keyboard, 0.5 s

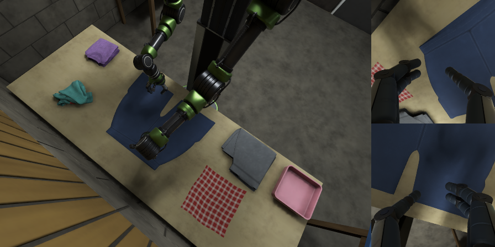R -95 967 565, -8 99 -8, -99 -7 15, 46, tips 0 -32 146, 12 31 146, -12 31 146. L -102 930 194, 1 99 -13, -22 13 97, 45, tips 0 32 145, 12 -31 147, -12 -30 147. Base. Camera 1113, 8 93 35, 100 -8 0

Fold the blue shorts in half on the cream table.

R> d113 r2 s27 i2 e13 l2 L> d4 r5 s14 i1 q11 j1
